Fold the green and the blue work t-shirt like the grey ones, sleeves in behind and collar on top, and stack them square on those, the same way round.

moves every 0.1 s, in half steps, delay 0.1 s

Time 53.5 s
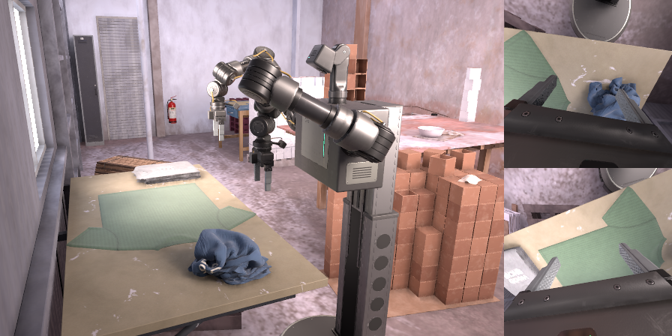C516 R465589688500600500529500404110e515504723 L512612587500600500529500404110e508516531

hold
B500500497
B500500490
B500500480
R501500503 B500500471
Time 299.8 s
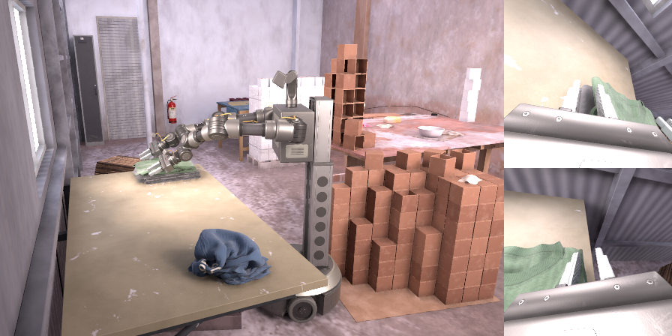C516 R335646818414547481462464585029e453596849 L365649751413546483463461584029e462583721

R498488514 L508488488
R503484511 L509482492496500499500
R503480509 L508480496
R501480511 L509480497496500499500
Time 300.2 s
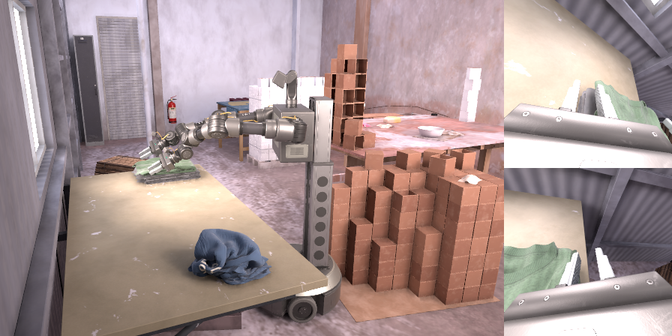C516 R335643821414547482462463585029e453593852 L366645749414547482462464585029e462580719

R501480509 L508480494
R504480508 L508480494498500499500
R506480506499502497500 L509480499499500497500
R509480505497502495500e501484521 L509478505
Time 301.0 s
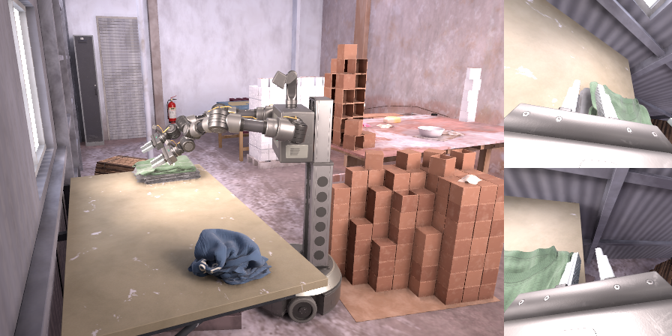C516 R338634823415550482462467586029e453583860 L370636750415550482462466586029e463573716

R511480504496500494500 L511480504501502496500
R509480503496500494500 L509478505501502496500
R511480504497502495500 L509480505501500496500
R511480504497502495500 L511480506501500496500
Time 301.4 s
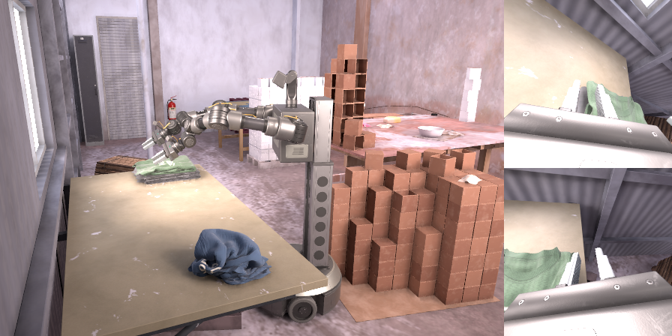C516 R340630824418553481461471587029e453579863 L372632750416552484462466586029e464569716

R511478504496502494500 L511478506501502496500
R511482504496500494500 L509480505
R506488502 L505488504501500498500
R502496501501500498500
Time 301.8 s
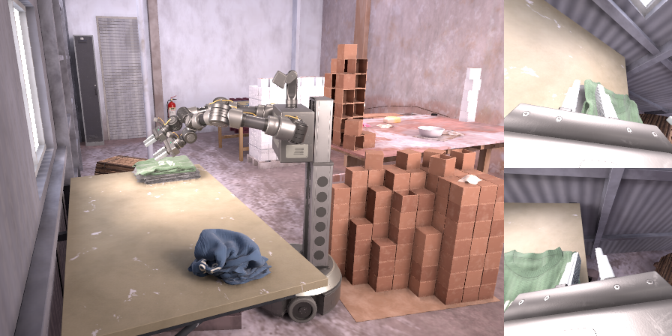C516 R342626825419555480461474588029e454575865 L374628752417554485462466586029e465566715

L500500500
hold
R504496501498500499503 L506496500500502500503
R528484518494502494500 L532482506499502496500
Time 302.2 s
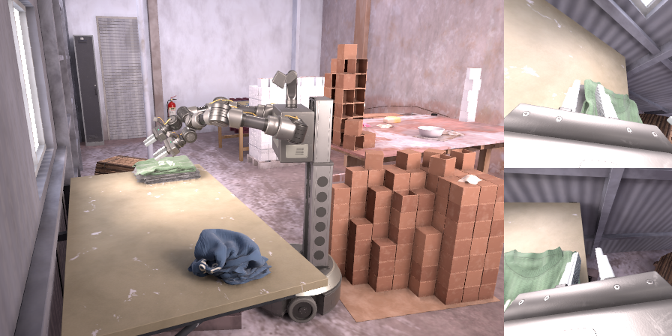C516 R342626825420556480460475588029e454575865 L375628752417554485462466586032e465566715

R552470534492502487506 L559466511499504489503
R566460543489502484500 L573456514500504487500
R568458543487504481500 L576454512500504487503
R566462543489504482500 L574460512498506487500e520448492
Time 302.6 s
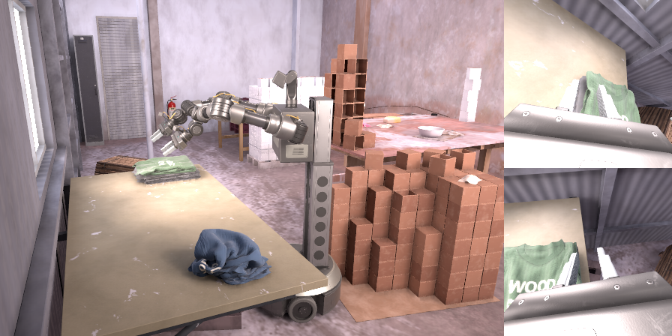C516 R355618833426563477461486591035e459565881 L389620754421561488462469587038e468557711

R563464540489502482505 L572462511498506487500e525436500
R564464542487502481500 L574460512498504487500e533424509
R568462542489502482500 L576460512498504487505e541420511
R575468540492504485500 L576466506496506486500e542428506
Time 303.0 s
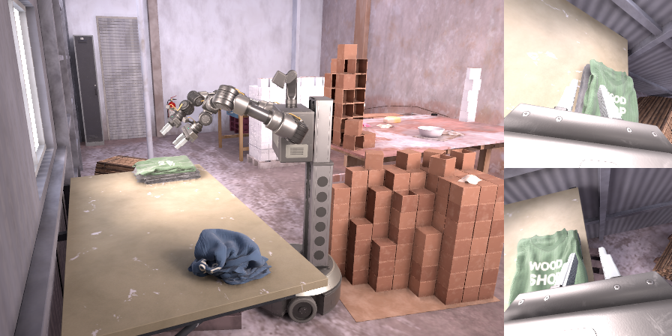C516 R369611842434570473461498592040e467557895 L405611757427567490463473589043e475542712

R581474535496504486505 L577472498495506484500e544432502
R584478534499504485500 L576476493493506483500e540440499
R584478534499506485500 L578476494492508485505e543444497
R584480534498506487500 L577476496492508485500e542452493
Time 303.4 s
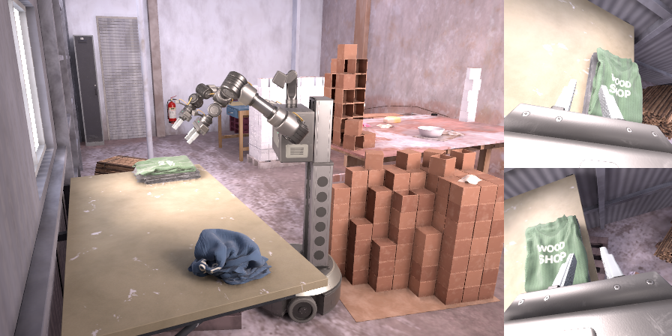C516 R386605850440576474465504594045e476552907 L421606757434574490466481592048e484528712

R584480534498504487505 L577476496493508483500e540458492
R584478534499504485500 L577476496493508483500e549450497
R578480532501504485500 L571478494492506485500e550452502
R550488521501504492500 L546488496e531472502
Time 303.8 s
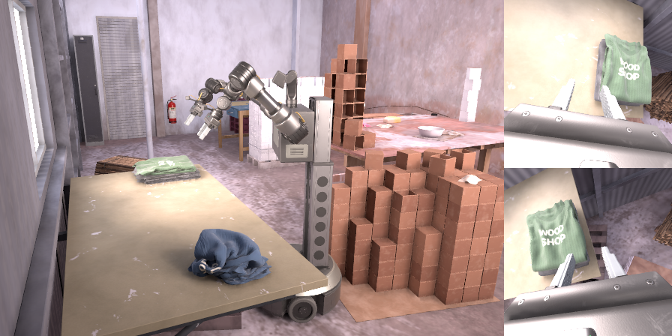C516 R404601857446581475469508595050e486548916 L438601756442581490469490595048e494518711

L515496499499502496503
hold
hold
hold
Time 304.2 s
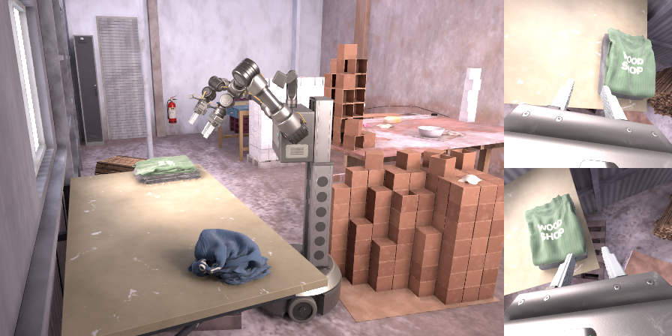C516 R406601858447582476470508595050e487548917 L439600756443582490470491595051e496517710

hold
hold
hold
R499496497 L498498499
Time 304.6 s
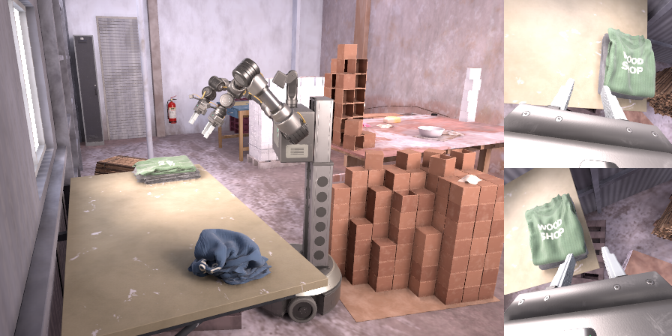C516 R406600858447581476470508595050e487548917 L440600756443582490470491595051e496517710

R501484498e500486500 L500486500e499486502
R502470501e499470502 L502470501e499468502
R502456501e500458500 L502456501e499456502
R502448501e501452498 L503448499e504454501
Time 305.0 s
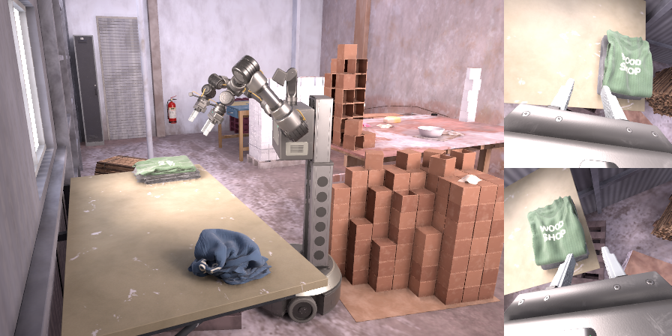C516 R406594858447581476470508595050e487542917 L439594756443582490470491595051e496511710

R500446500e501452498 L501448498e504454499
R500452500e501456498 L501452498e502456501
R500460500e500458500 L500458500e499458502
R500462500e500458500 L500460500e499460502
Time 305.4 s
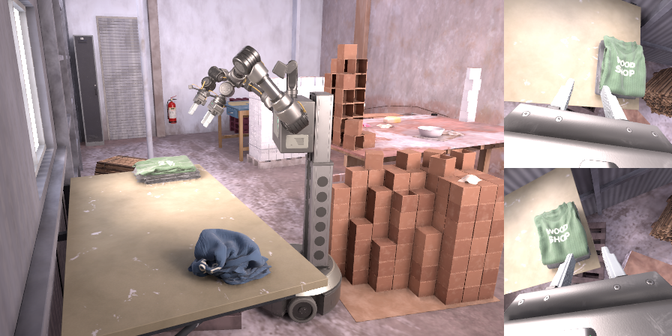C516 R406583858447582476470508595050e488532917 L440583756443582490470491595051e497501710

R500458500e500458500 L500458500e499460502
R500458500e500460500 L500460500e499460502
R500462500e500460500 L500462500e497460501
R500472500e499464502 L500470500e492464504
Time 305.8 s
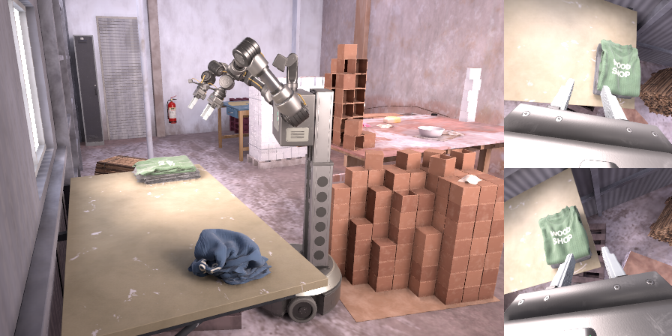C516 R406575858447581476470508595050e488523917 L439574756443582490470491595051e496492710

R500486500e499480502 L500486500e492478504
R500496500
hold
hold
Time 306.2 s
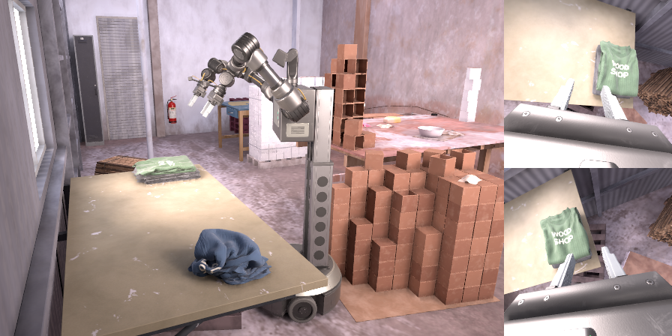C516 R406573859447582476470508595050e487520917 L439573756443582490470491595051e496490711

hold
hold
B500500503
B500500508
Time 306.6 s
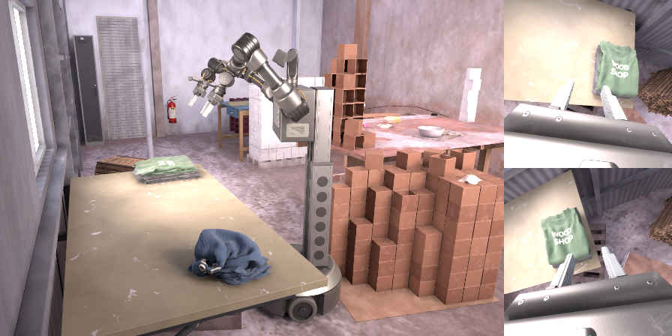C516 R406573858447581476470508595050e487520917 L440573756443582490470491595051e496490710

B500500514
B500500521
R499498496 L501500496 B500500528
B500500535
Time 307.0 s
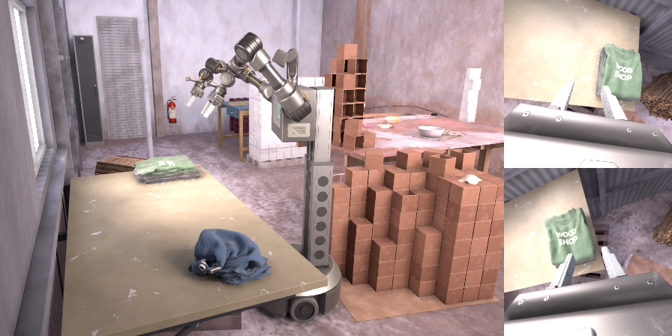C516 R402573848449581473464509593050e480520912 L442573748444582486464491593051e501490706

B500500540
R501500498 B500500545
R501500498 L501498498 B500500551
B500500557
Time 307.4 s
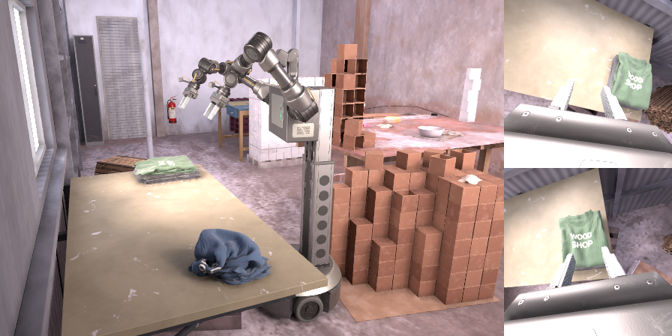C516 R396573824453581466452509587050e464520898 L449573731447582479452491587051e514490697

L501500496500498500500 B500500561
R501498496500498500500 B500500566
B500500570
B500500572
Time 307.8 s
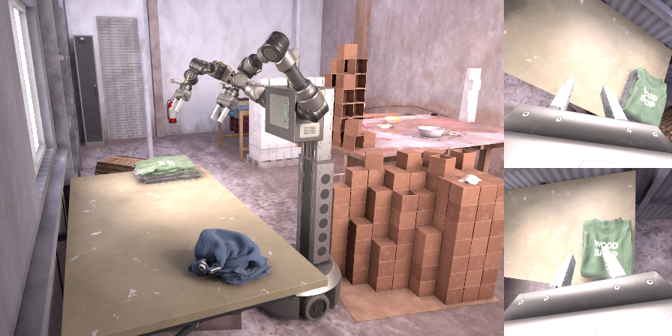C516 R393573789461582457435509575050e445520875 L464573707452582468435491575051e533490688

B500500576
B500500579
B500500581
B500500581
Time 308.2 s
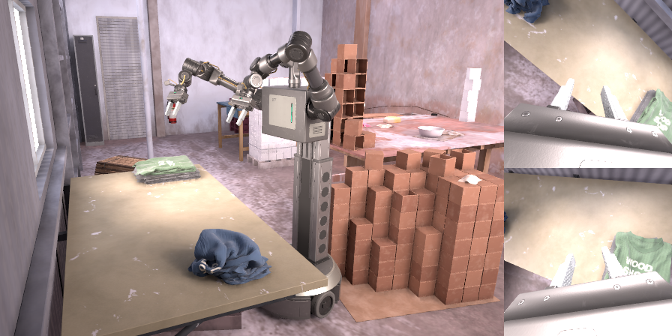C516 R399573747473582449419509557050e429520843 L487573685461582458419491557051e559490683

B500500582
B500500585
L502498501 B500500585
B500500583
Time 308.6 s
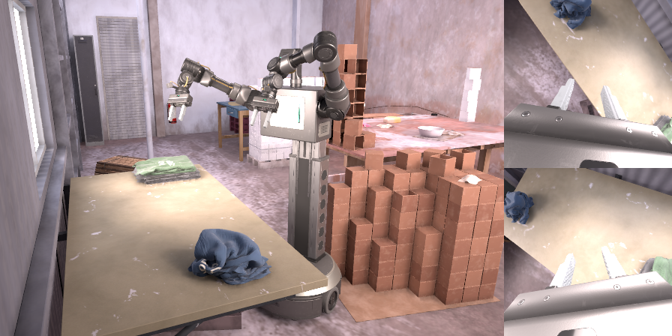C516 R416573705486582444407509535050e421520805 L517573668473582449407491535051e587490684

B500500582
B500500580
B500500578
B500500575
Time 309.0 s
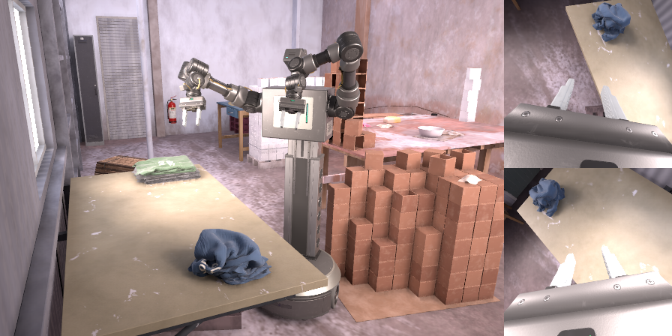C516 R442573671501582442401509511050e422520769 L549573659486582444401491511051e613490691

B500500571
B500500567
L499500502 B500500563
B500500559
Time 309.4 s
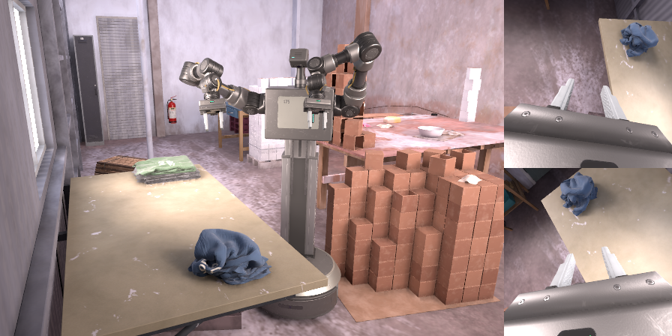C516 R471573647513582444401509490050e430520738 L578573657498582443401491490051e634490703

B500500553
B500500548
R497500501 B500500542
B500500537
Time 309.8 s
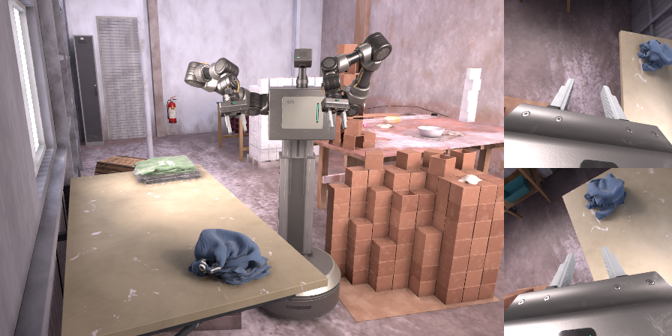C516 R493573633521582446403508475050e440520718 L598573660507582443403491475051e646490713

B500500530
L498498499 B500500523
R497500501 B500500517
R495500503500502500500 L496500501 B500500512
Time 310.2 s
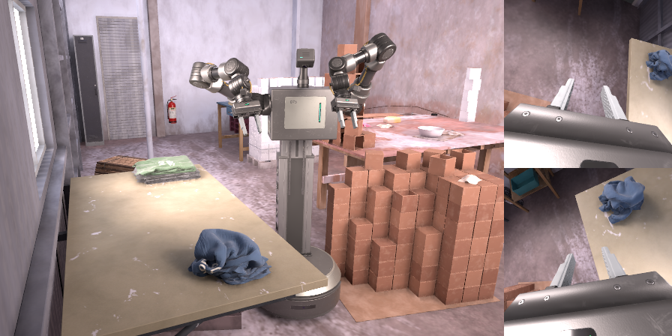C516 R505573628525582448406509468050e446520709 L608573662511582444406491468051e652490719

hold
L499500502500502500500
hold
L500500500
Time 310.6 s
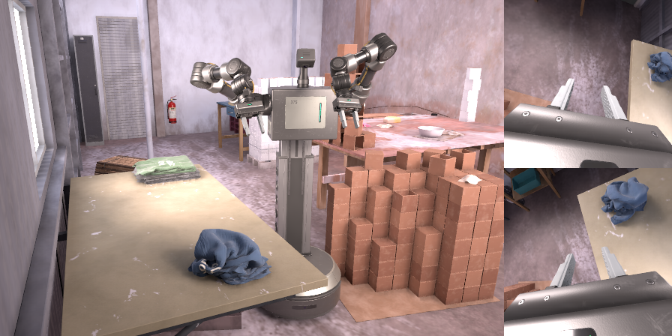C516 R506573628525582448406508468050e446520707 L609573663511582444406491468051e653490720

hold
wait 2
B504500500
B510500500
B518500500
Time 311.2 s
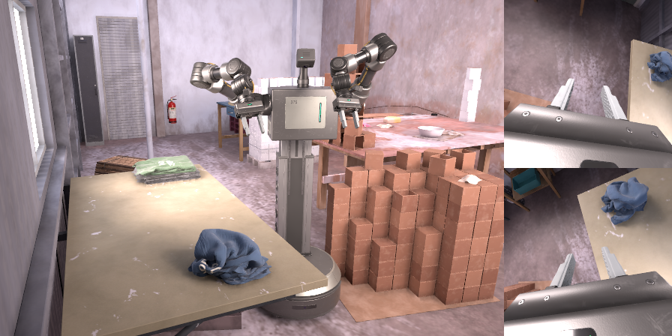C516 R507572627525581448406508468050e446520706 L609572663511582443406491468051e653490718

B525500500
B532500500
B539500499
B545500499
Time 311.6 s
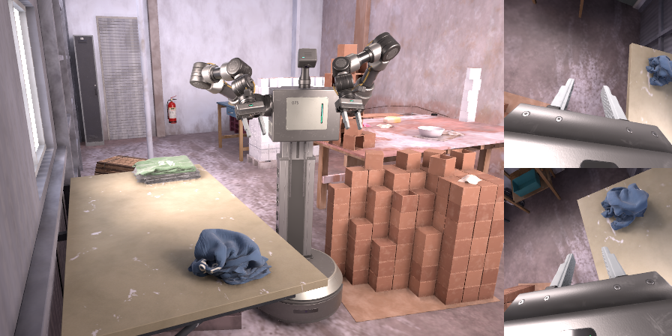C516 R508573615525581448406508468050e448520692 L610573650511582444406491468051e654490704

B549500500
B555500500
B560500500
B563500500
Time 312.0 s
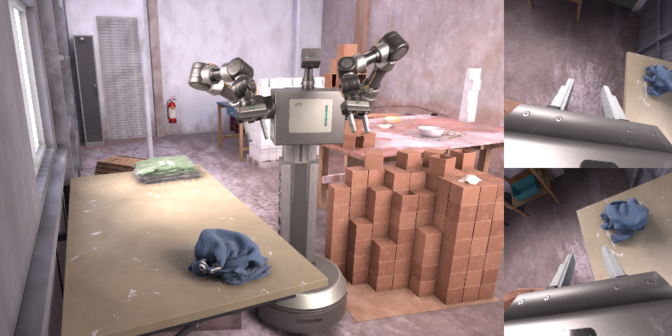C516 R510573592525581448406508468050e450520668 L612572628511582443406491468051e656490681

B566500500
B568500500
B570500500
B571500500
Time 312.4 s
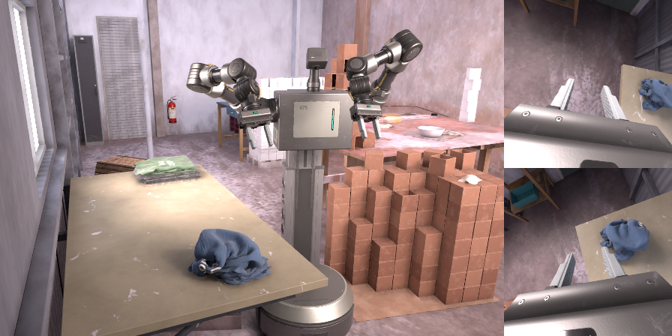C516 R512573563525582448406508468050e452520638 L614573598511582444406491468051e659490651

B571500500
B570500500
B568500500
B566500500
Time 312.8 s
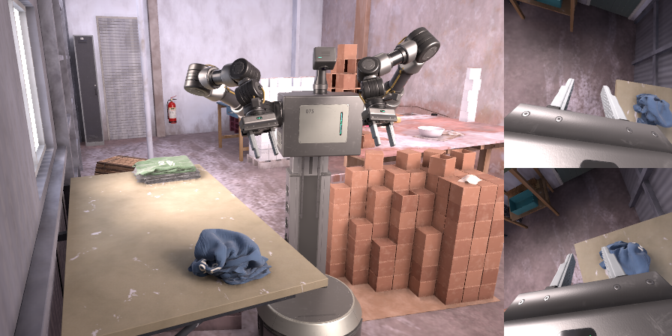C516 R515573531525582448406509468050e455520608 L617573566511582444406491468051e661490620

B564500500
B559500500
B554500500
B549500500
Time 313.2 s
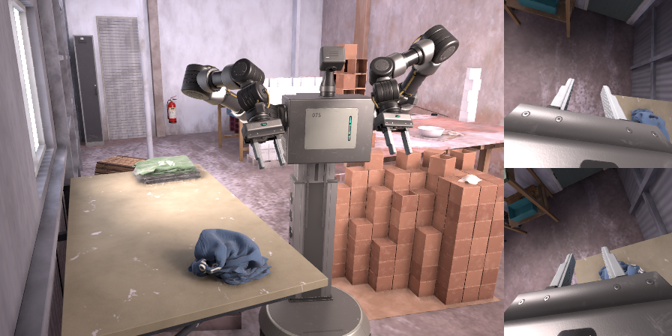C516 R517573504525582448406509468050e457520581 L619573539511582444406491468051e664490594

B544500500
B538500500
B532500500
B525500500
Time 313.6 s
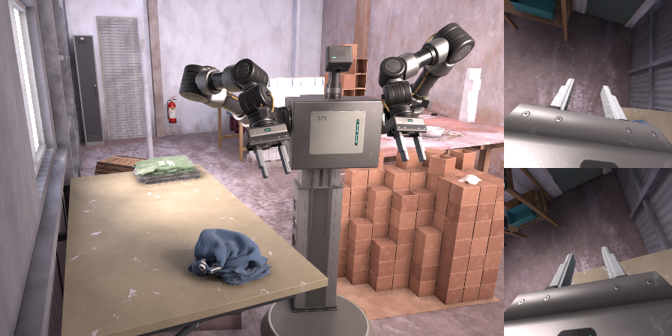C516 R519573485525582448406509468050e459520564 L621573521511582444406491468051e665490576

B518500500
B510500500
B503500498
B500500488
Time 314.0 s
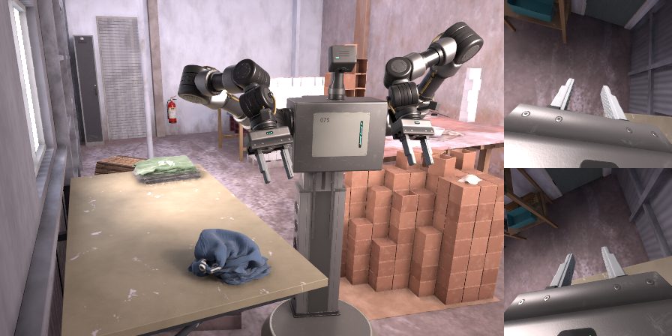C516 R520573478525582448406509468050e459520559 L622573514511582444406491468051e666490571

B500500473
R495500503 L496500501 B500500457
L492500497 B500500445
R494502500 B500500436
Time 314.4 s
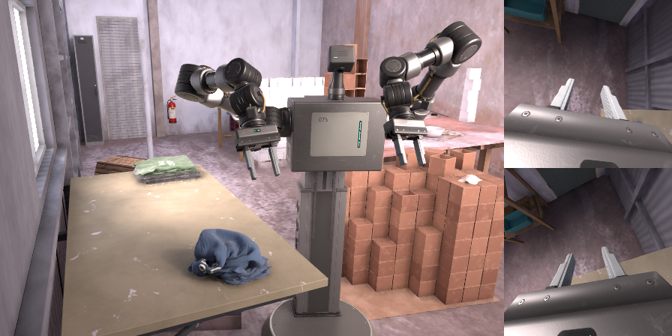C516 R504573486520582446403508477050e450520575 L609573511505582443403491477051e656490562

B500500433
R499496504 B500500435
B500500442
B500500453
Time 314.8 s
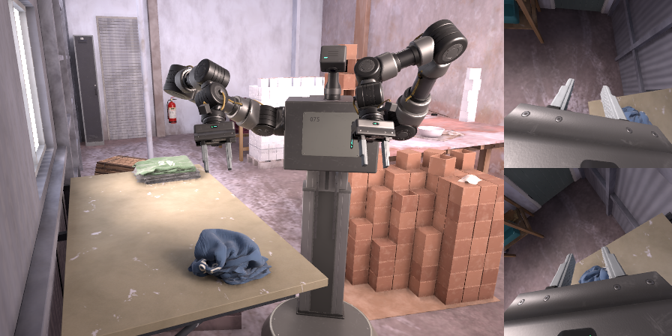C516 R473573505509581443400509497050e439521602 L581573509494582443400491497051e638490549

R505500497 B500500467
B500500483
R506500496 L505500497
L507500498
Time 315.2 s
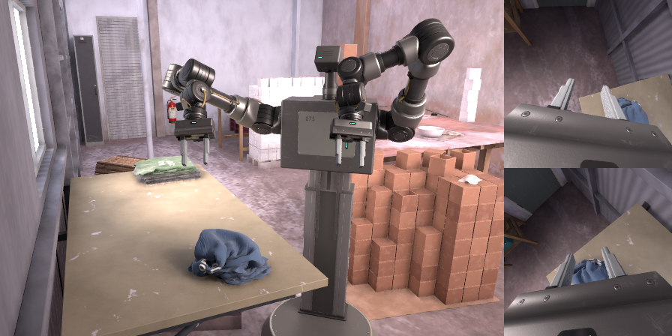C516 R462573515504581442401509506050e436521612 L569573509489582444401491506051e632490545

hold
hold
hold
R499500502
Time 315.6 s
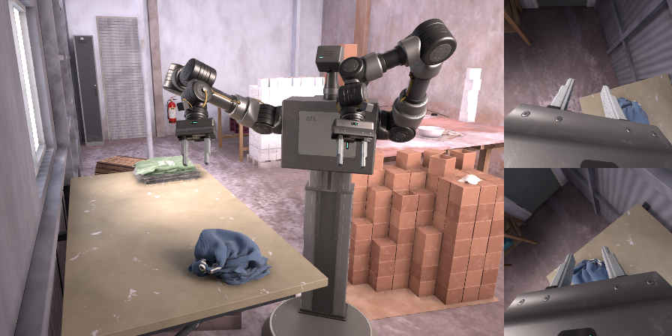C516 R463573514504582442401508506050e437520611 L571573509489582444401491506051e633490545

hold
hold
hold
hold
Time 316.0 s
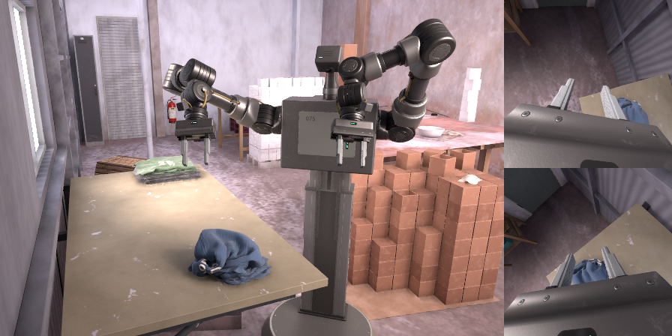C516 R463573515504582442401508506050e437520611 L571573509489582444401491506051e633490545

B500500496
B500500486
B500500472
R497500503 B500500459
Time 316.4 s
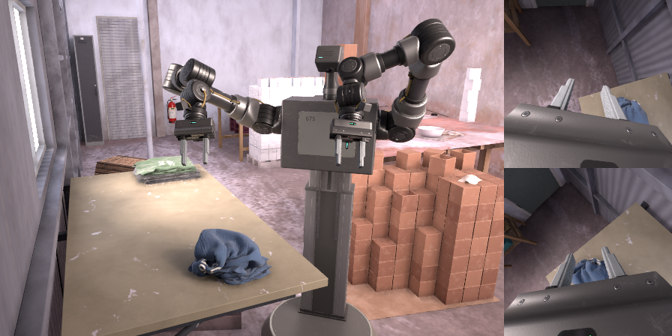C516 R460573518502582442401508508050e435520617 L567573509488582444401491508051e629490543

L495498503 B500500448
R494500504 B500500440
L497500503 B500500433
B500500428
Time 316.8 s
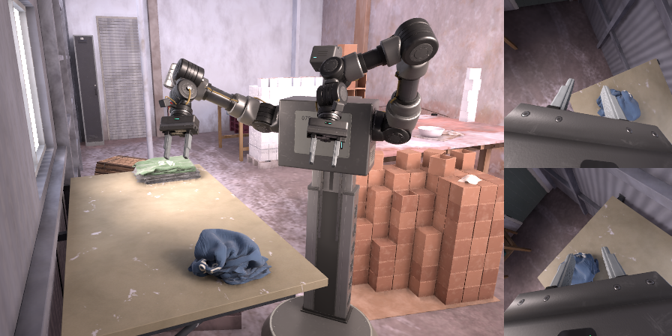C516 R440573540493582443403508525050e433521644 L545573514479582447404491525051e610490537

R501498503 B500500425
B500500428
B500500430
R503500499 B500500437
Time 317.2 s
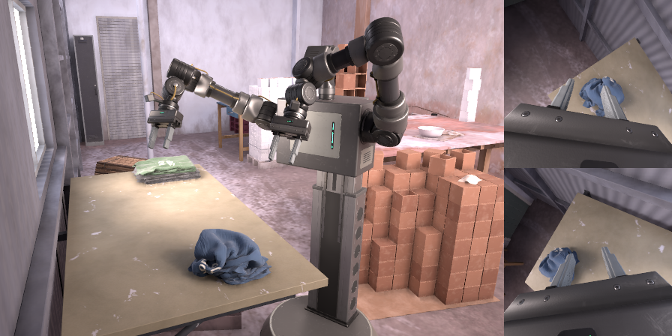C516 R420573575480582446411509546050e437521678 L516573526467582453411491546051e585490534

B500500446
B500500456
L503500497 B500500467
R501500496 B500500481
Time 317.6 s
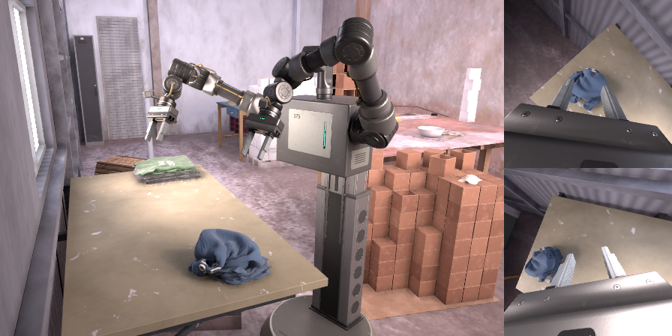C516 R412573602472581449420509559050e443521698 L499573538460582458420491559051e570490534

R502500494 L503500497
hold
hold
hold
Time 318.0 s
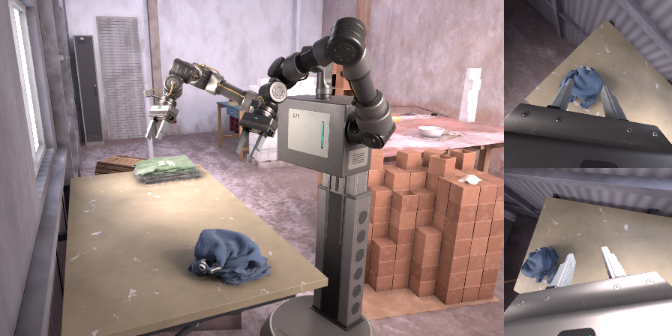C516 R411573604470582450421508561050e444521699 L497573539459582459421491561051e569490534

hold
R519528487502496501500 L513528506503508492500
R537556470504490501500 L529558507506514487500
R544568462504488501500 L534570505509516486500
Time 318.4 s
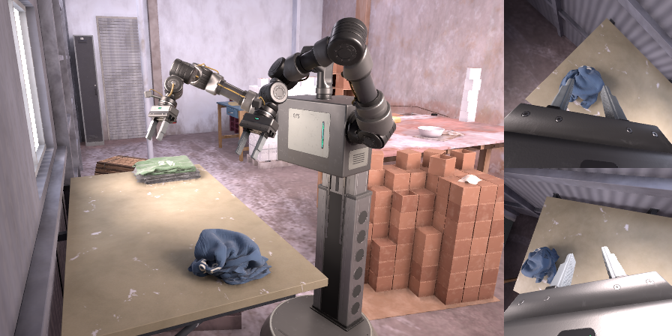C516 R414577603471582450420508559050e442522696 L499577540461584462423493564051e568492531

R545568460504488501500 L534568505509518484500
R545566464504488501500 L533566509509518484500
R544566468504488501500 L532566511508518484500e493532470
R544566468504488501500 L534566511508518484500e492534472
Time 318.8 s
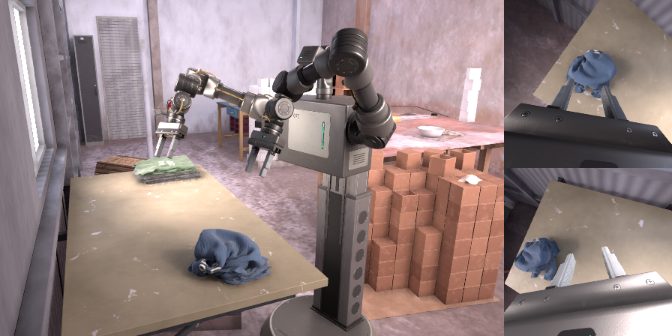C516 R423592594475583450414505552050e439528689 L506592542467590473431497573051e567500523

R544564468502488501500e490520459 L533566509509516484500e491538470
R545566464504488501500 L535568507509516484500
R545566464504488501500 L535566507507518485500
R545566466504488499500 L535566507507518485500
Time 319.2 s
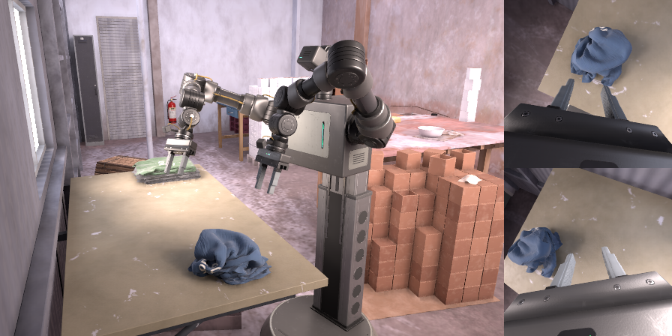C516 R433606587478584451410503544050e437533678 L514607544475595482441500581051e565509517

R545566466504488499500 L533564509509516484500
R543566466504488501500 L532564511509516484500
R545566466502488501500 L535566507508518484500
R545566466502488501500e503534446 L535566507508518484500e487548481
